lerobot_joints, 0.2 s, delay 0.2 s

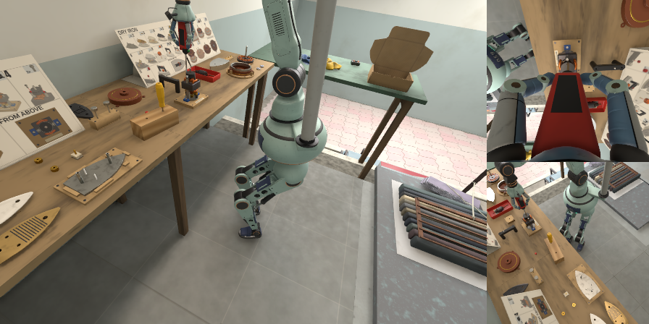R joints 23 8 87 4 76 34, 426 -167 1110, 0 1 -100, 53 -85 -1, 40, tips 0 -30 146, 25 14 146, -22 13 146. Torso joints 219. Base. Camera 193 950 1412, -7 -75 -66, -99 0 10
{"j1.pos": 22.8, "j2.pos": 8.0, "j3.pos": 86.9, "j4.pos": 4.5, "j5.pos": 76.1, "j6.pos": 34.2, "grip.pos": 28, "thumb_x.pos": 0.0, "thumb_y.pos": -30.4, "thumb_z.pos": 146.1, "index_x.pos": 24.8, "index_y.pos": 14.4, "index_z.pos": 146.0, "middle_x.pos": -21.8, "middle_y.pos": 12.7, "middle_z.pos": 146.0, "t1.pos": 219.4, "forward.pos": 0.0, "left.pos": 0.0, "turn_left.pos": 0.0}

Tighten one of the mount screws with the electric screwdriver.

{"j1.pos": 22.6, "j2.pos": 8.1, "j3.pos": 88.7, "j4.pos": 4.4, "j5.pos": 74.2, "j6.pos": 34.4, "grip.pos": 18, "thumb_x.pos": 0.0, "thumb_y.pos": -3.4, "thumb_z.pos": 133.9, "index_x.pos": -4.4, "index_y.pos": -8.2, "index_z.pos": 126.1, "middle_x.pos": 8.1, "middle_y.pos": -4.3, "middle_z.pos": 126.0, "t1.pos": 219.5, "forward.pos": -0.1, "left.pos": 0.0, "turn_left.pos": 0.0}
